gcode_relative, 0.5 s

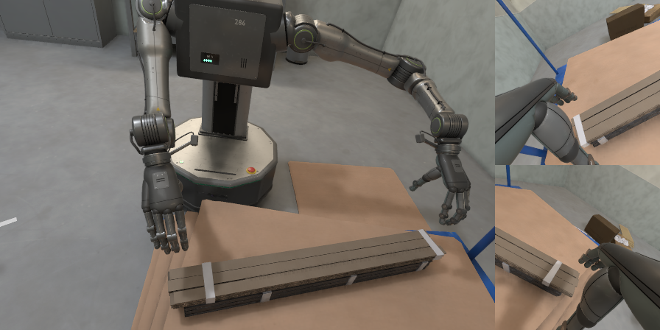R 725 -33 516, -2 15 -99, 95 30 3, 114, tips 18 -18 144, 25 129 145, 5 129 146, -15 131 142, -33 128 119. L 537 708 516, 6 -11 -99, -95 -30 -3, 114, tips 18 18 145, 24 -124 148, 4 -129 147, -15 -131 142, -34 -128 119. Camera 1204 98 1125, -77 3 -63, -5 99 12

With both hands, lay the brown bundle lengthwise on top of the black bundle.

T1 G91 G1 X-1.0 Y-1.1 Z-0.6 A-0.4 B0.1 C-0.1 S114.2
T2 G91 G1 X-0.8 Y-0.1 Z0.3
